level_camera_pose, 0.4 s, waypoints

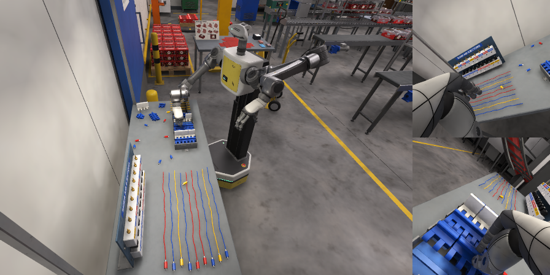R -147 988 1204, -3 100 2, 26 2 -97, 1, tips 16 37 134, 18 60 135, 7 49 67, -11 47 60. L 252 663 850, 0 100 0, 86 0 51, 104, tips 9 10 133, 25 -112 135, 6 -113 135, -11 -113 131. Base. Camera 1066, 4 68 74, 100 -5 0
R463747551497600502526502403001t500500500i500500500m500500500r500500500 L563666463500600500586500551104t500500500i500500500m500500500r500500500 B500500500

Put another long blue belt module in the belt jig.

R463744551497600502526502403013t498492499i498513499m500500501r500498505
